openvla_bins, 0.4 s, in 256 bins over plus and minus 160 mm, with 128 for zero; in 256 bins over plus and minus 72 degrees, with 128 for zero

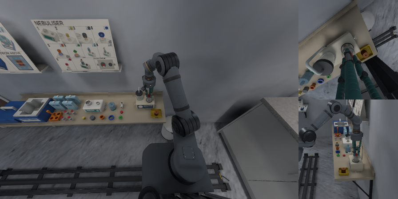R 1 -40 903, 0 61 79, 98 -15 12, 28. Camera 840, 0 -61 -79

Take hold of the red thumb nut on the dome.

128 128 128 128 180 195 41
